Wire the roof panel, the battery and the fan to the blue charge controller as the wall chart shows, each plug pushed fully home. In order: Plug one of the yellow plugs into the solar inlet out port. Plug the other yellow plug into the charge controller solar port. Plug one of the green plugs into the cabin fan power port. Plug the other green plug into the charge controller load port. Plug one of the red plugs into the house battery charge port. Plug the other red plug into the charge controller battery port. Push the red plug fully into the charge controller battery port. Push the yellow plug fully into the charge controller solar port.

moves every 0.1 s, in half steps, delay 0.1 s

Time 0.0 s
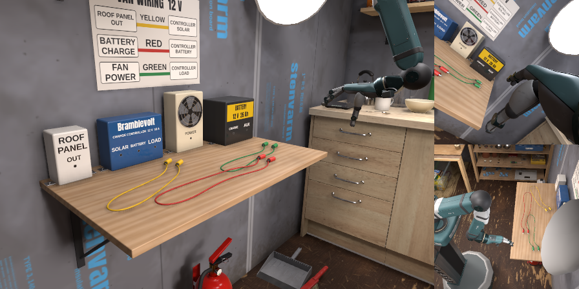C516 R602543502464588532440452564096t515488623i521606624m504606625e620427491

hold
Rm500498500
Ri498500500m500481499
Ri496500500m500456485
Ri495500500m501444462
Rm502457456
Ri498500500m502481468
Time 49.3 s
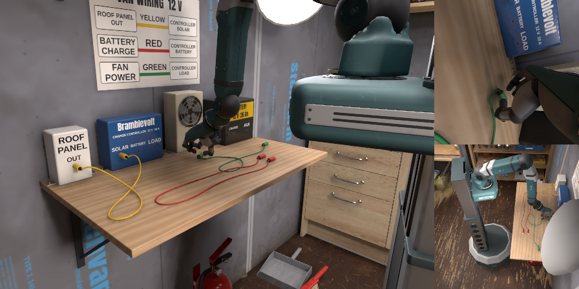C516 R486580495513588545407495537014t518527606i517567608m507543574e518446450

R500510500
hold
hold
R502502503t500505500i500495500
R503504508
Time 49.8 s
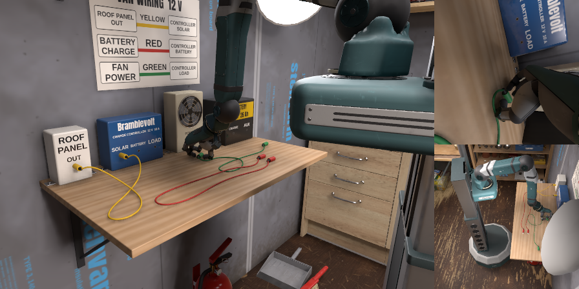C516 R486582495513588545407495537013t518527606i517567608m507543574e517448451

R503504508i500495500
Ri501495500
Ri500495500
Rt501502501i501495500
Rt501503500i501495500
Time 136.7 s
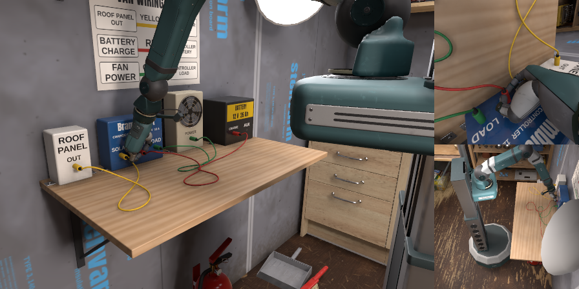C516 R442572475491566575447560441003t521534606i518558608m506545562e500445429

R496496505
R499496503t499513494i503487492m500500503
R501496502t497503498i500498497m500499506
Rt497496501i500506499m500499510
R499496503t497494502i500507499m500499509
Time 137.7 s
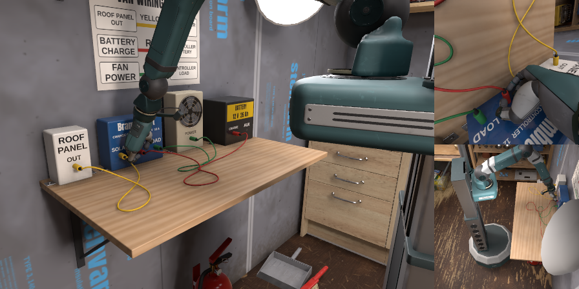C516 R443572474494568573446559440012t517528607i517567608m506543574e500444429

R511502491490510492500
R507502493491508494500i500499500
R504502495495506496500i500498500
hold
hold
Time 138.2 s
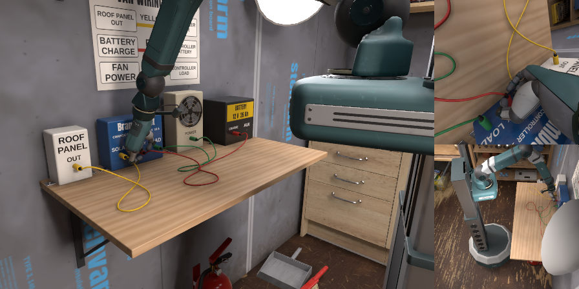C516 R445572472503573568445558440011t517529606i517566608m506543574e500444429

Ri500499500
Rt500504500i500495500
R502498499
Ri500495500
R500498500500498500500i501495500
Rt500502500i500495500
Ri501495500
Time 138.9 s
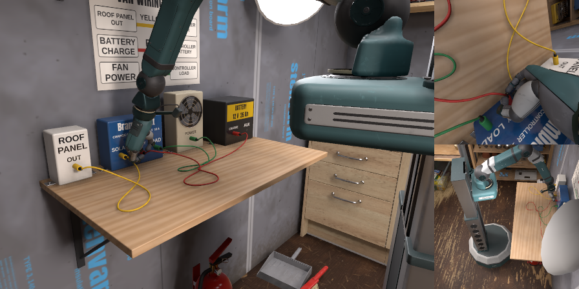C516 R445572472503573568445558440004t517533606i518560608m506543574e500444429

Rt500503500i500495500
Ri501495500
Rt500503500i500500499
R499500503t500504500i500501499
R499500506
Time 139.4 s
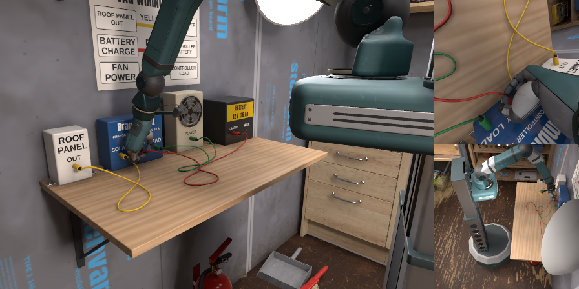C516 R445572472503573568445558440000t517535607i519556608m506543574e500444429

R497498507t500504500
R495498508500500500500t500504500
R492498510t500504500
R491498508t499504499
R489496509t500503497i501495497
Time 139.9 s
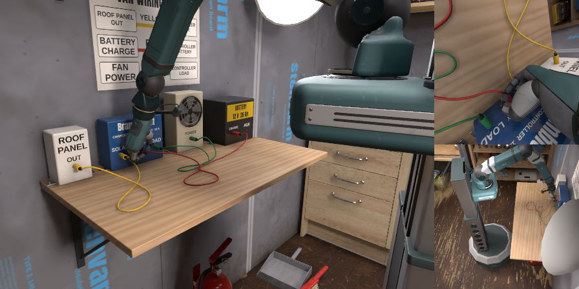C516 R445572473503573568446559440000t519539607i518558608m506543574e500444429

R487496513t500510493i502489494m500500497
R485496514t501516488i503483489
R485496514t501518488i503482489m500500497
R486496516i503482489m500500497
Rm500500497
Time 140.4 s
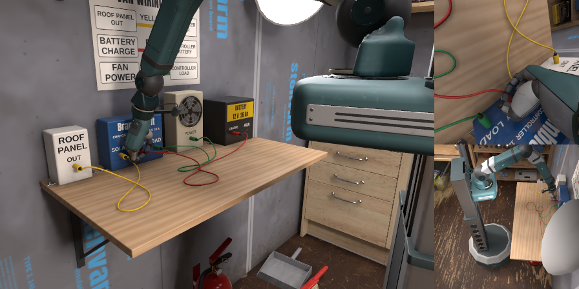C516 R445572473503573568446559440000t520539606i520558607m506544571e500445429

Rm500500497
Rm500500497
hold
R492496510t500512492i502488493m500500501
R497496507t498500498i499498498m500500505
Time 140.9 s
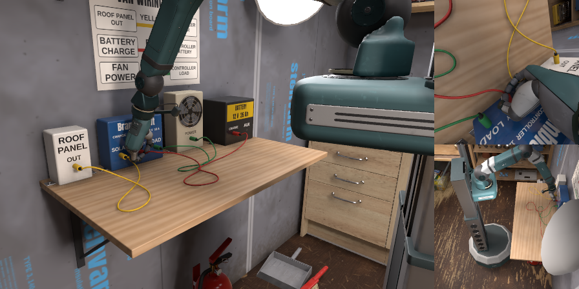C516 R445572473503573568446559440000t520539606i520557607m506544567e500445429

R496496505t498492502i499506501m500500504
Rt498490501i499507501
Rt499490502i499508502m500500502
R495498503i499507502m500500502
R497496502t500499500i499506502m500500502
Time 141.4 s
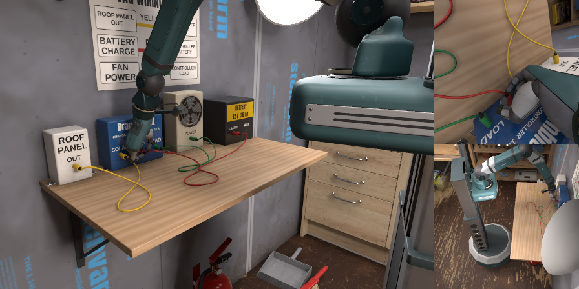C516 R445572473503573568446559440007t517531607i518561606m506543571e500444429

R503492498i499501500m500500502
R505482497
R506474494i500499500
R511464488i500499500
R517454482500498500500i500498500
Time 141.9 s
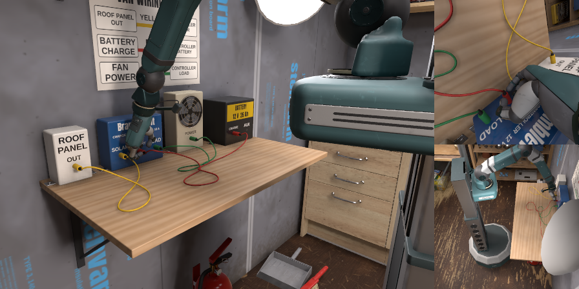C516 R445569473503573569446559440010t518529607i517566608m506543574e501441428

R525452477
R528456473
R527464476
R521474482
R512486490499500498500
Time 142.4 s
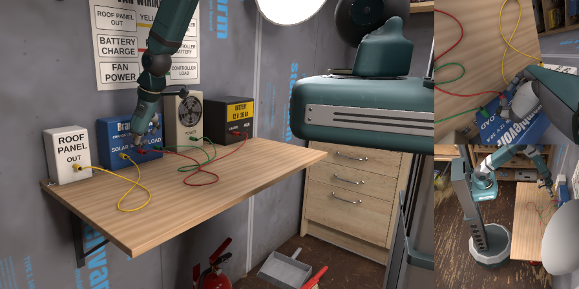C516 R451558467502573569446558439009t518529607i517564608m506543574e507430424

hold
hold
hold
R488504496t500499500i500501500
R475510487498500501500
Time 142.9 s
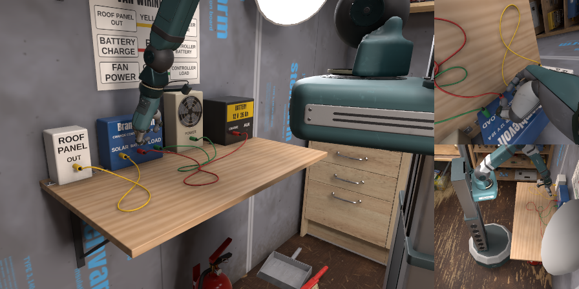C516 R452556466502573568446558439009t518529607i518564608m506543574e508428423

R459516481
R448520474498498504500
R444524472498500504500
R445526473498500504500
R456526483
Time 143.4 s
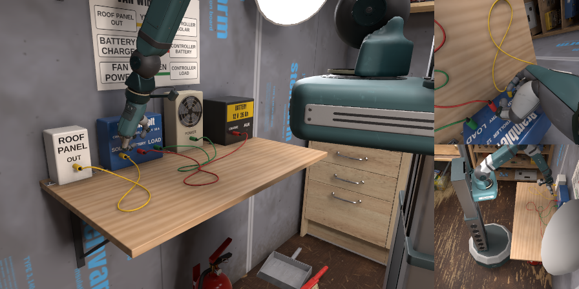C516 R441561460501574567445556438011t517528607i518565608m506543574e501436421

R470526493498500501500
R486522500
R492520503
R496520505
R497524507501502502500
